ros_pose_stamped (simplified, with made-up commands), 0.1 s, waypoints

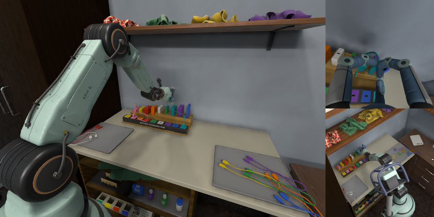R 747 -63 246, 94 -17 -30, -17 -99 3, 3, tips 0 -14 132, 0 1 132, -11 6 131. Base. Camera -144 -360 551, 85 35 -40, 38 -93 0
pose: {position: {x: 0.7467, y: -0.0630, z: 0.2463}, orientation: {x: 0.805, y: -0.059, z: 0.587, w: 0.061}}
gripper: {position: 0.0028}
thumb: {thumb_x: 0.0000, thumb_y: -0.0144, thumb_z: 0.1324}
index: {index_x: 0.0002, index_y: 0.0013, index_z: 0.1320}
middle: {middle_x: -0.0108, middle_y: 0.0064, middle_z: 0.1312}
base: {forward: 0.0000, left: 0.0000, turn_left: 0.000}

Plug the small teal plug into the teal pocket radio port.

pose: {position: {x: 0.7748, y: -0.0627, z: 0.2415}, orientation: {x: 0.805, y: -0.059, z: 0.587, w: 0.061}}
gripper: {position: 0.0001}
thumb: {thumb_x: 0.0000, thumb_y: -0.0075, thumb_z: 0.1283}
index: {index_x: -0.0076, index_y: -0.0045, index_z: 0.1257}
middle: {middle_x: -0.0031, middle_y: 0.0024, middle_z: 0.1263}
base: {forward: 0.0000, left: -0.0002, turn_left: 0.000}
